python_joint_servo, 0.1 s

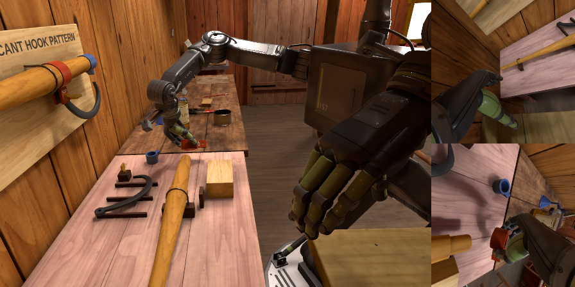R joints 106 34 -120 83 -81 101 -90, 449 -266 830, -65 9 -76, 39 -81 -43, 46, tips 15 18 124, 21 80 126, 4 79 126, -12 71 122, -28 72 109. L joints 54 74 -12 122 80 -102 35, 391 360 1014, 0 0 -100, -100 0 0, 96, tips 15 12 123, 21 -106 124, 4 -106 125, -13 -107 122, -28 -104 102. Torso joints 294. Base. Camera 609 573 1232, -26 -86 -43, -95 31 -5
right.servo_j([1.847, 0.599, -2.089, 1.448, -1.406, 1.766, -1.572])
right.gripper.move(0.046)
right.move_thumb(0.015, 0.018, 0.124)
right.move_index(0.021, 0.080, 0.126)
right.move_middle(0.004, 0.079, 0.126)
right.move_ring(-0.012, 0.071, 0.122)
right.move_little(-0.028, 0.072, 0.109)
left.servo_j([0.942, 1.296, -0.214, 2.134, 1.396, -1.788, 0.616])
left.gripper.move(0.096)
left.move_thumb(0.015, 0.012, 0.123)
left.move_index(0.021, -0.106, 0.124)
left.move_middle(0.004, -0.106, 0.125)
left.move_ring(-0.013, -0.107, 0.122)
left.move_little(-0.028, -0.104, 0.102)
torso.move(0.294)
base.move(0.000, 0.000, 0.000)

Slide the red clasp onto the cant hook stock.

right.servo_j([1.850, 0.658, -2.059, 1.447, -1.345, 1.691, -1.613])
right.gripper.move(0.031)
right.move_thumb(0.018, 0.059, 0.109)
right.move_index(0.020, 0.051, 0.119)
right.move_middle(0.004, 0.062, 0.121)
left.servo_j([0.940, 1.297, -0.213, 2.135, 1.396, -1.786, 0.615])
